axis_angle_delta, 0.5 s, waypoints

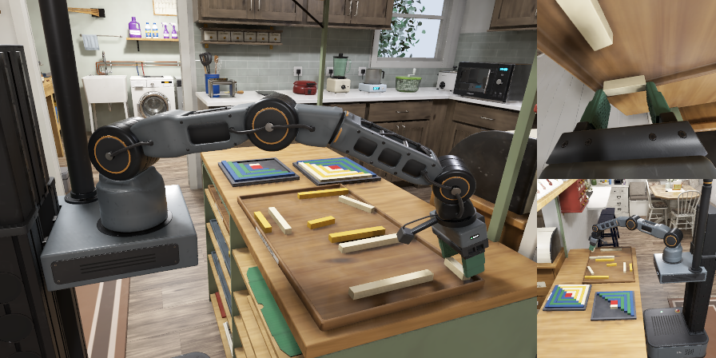R 689 -330 43, 34 -7 -94, 19 98 0, 57. Base. Camera 103 -757 435, 33 88 -35, 94 -35 2

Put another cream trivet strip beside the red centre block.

position: -1.6 7.5 3.7; rotation: -0.30 0.08 -0.95 0.3; gripper: 4.7
base: 0.0 0.0 0.0
